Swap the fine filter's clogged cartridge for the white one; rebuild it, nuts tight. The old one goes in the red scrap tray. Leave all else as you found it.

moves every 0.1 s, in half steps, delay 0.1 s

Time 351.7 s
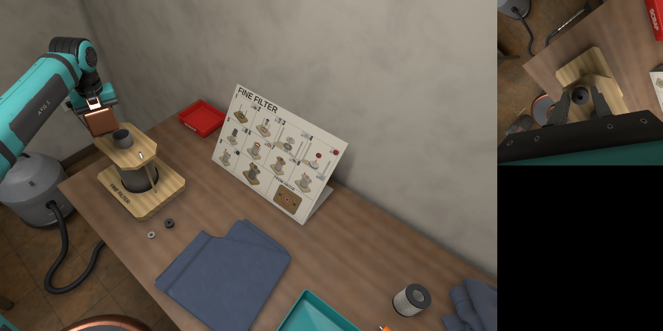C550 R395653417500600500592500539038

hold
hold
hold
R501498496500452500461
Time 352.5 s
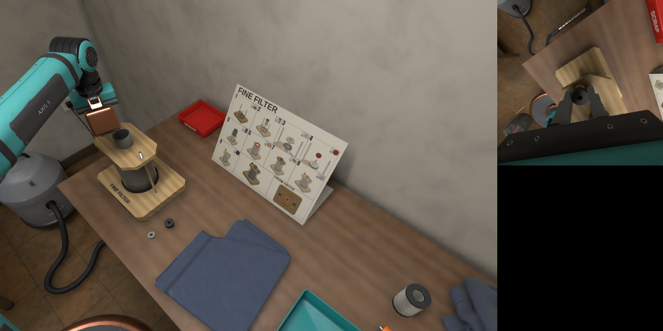C550 R395653417500600500580500559028

R500496497500368500500
R501496497500366500500
R501496497500366500500
R502496498500368500500
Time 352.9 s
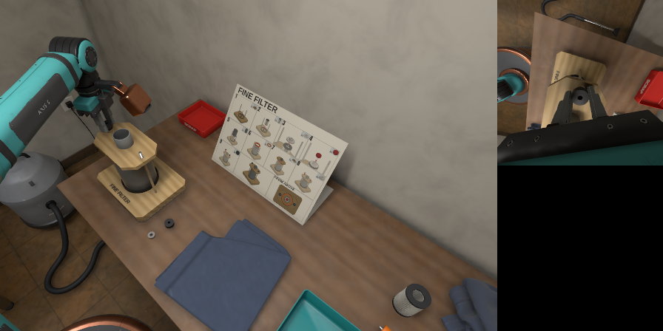C550 R395653417500600500510500600028

R500496498500368500500
R501496496500368500500
R501496498500368500500
R500496497500368500500
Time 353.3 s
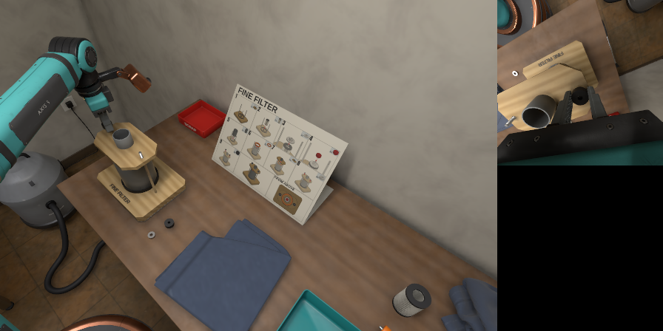C550 R395653417500600500432500574028

R500496497500368500500
R501496497500368500500
R502496498500368500500
R500496498500368500500
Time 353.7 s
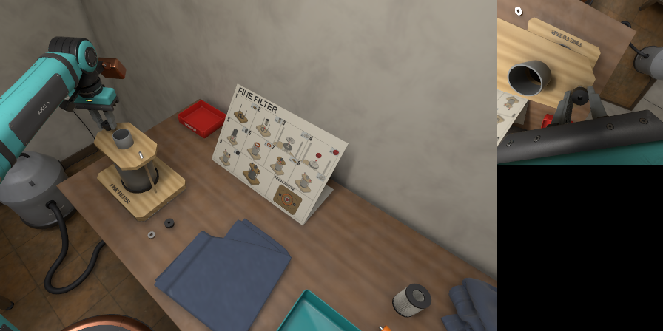C550 R395653417500600500400500500028

R500496498500368500500
R501496498500368500500
R501496498500366500500
R500496497500366500500
